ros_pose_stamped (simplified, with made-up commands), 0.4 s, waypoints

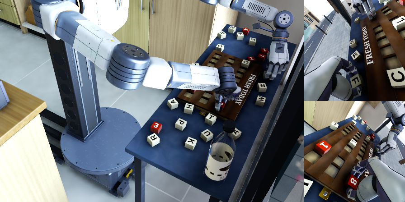R 585 31 793, 2 0 -100, -3 100 0, 33, tips 15 23 124, 24 72 125, 6 72 125, -10 43 56, -22 42 51. L 687 329 782, 0 0 -100, -37 93 -1, 27, tips 15 -26 124, 24 -68 125, 6 -68 125, -10 -40 66, -22 -39 59. Base. Camera 767 -810 1588, -35 63 -69, 86 51 3
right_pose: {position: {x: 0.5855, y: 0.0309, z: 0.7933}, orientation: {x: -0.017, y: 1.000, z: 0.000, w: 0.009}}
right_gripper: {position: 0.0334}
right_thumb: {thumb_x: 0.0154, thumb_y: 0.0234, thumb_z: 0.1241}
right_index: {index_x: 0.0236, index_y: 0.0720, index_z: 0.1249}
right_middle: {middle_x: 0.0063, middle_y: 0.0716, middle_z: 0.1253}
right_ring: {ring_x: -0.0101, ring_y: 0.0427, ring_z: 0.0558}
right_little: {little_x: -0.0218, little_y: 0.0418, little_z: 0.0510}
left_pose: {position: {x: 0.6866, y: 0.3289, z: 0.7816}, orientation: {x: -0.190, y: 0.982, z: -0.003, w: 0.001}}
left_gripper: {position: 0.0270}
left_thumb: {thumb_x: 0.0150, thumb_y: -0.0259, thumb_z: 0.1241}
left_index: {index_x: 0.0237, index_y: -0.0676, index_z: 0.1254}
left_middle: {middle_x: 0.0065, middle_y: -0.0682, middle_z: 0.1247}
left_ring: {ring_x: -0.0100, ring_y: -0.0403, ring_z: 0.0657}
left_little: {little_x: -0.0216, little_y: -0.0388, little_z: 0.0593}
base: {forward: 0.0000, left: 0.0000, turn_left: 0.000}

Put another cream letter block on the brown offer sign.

right_pose: {position: {x: 0.5855, y: 0.0308, z: 0.7973}, orientation: {x: -0.017, y: 1.000, z: 0.000, w: 0.009}}
right_gripper: {position: 0.0367}
right_thumb: {thumb_x: 0.0154, thumb_y: 0.0204, thumb_z: 0.1241}
right_index: {index_x: 0.0236, index_y: 0.0709, index_z: 0.1249}
right_middle: {middle_x: 0.0063, middle_y: 0.0720, middle_z: 0.1253}
right_ring: {ring_x: -0.0102, ring_y: 0.0430, ring_z: 0.0554}
right_little: {little_x: -0.0214, little_y: 0.0418, little_z: 0.0510}
left_pose: {position: {x: 0.6866, y: 0.3289, z: 0.7876}, orientation: {x: -0.190, y: 0.982, z: -0.003, w: 0.001}}
left_gripper: {position: 0.0103}
left_thumb: {thumb_x: 0.0169, thumb_y: -0.0454, thumb_z: 0.1182}
left_index: {index_x: 0.0227, index_y: -0.0578, index_z: 0.1223}
left_middle: {middle_x: 0.0054, middle_y: -0.0594, middle_z: 0.1219}
left_ring: {ring_x: -0.0099, ring_y: -0.0402, ring_z: 0.0604}
left_little: {little_x: -0.0203, little_y: -0.0398, little_z: 0.0551}
base: {forward: -0.0001, left: 0.0000, turn_left: 0.000}
